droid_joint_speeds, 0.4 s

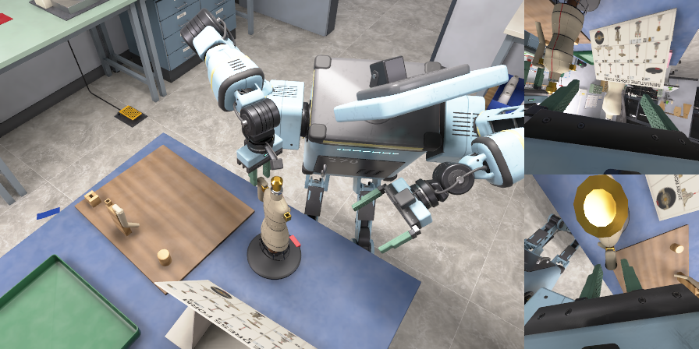R joints 38 139 17 132 144 -77 171, 302 -292 300, 0 -1 -100, 73 -68 1, 34. L joints -7 147 55 126 80 -9 52, 449 -19 333, 40 -79 -47, 89 45 -1, 110. Torso joints 389. Base. Camera 960 -208 1092, -64 -8 -76, -11 99 0

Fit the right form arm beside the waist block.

[0.09, -0.44, -0.02, -0.25, -0.26, -0.48, -0.94, 0.69, 0.00, 0.01, 0.00, -0.01, 0.00, 0.00, 0.00, 0.00, 0.000, 0.000, 0.000, 0.000]
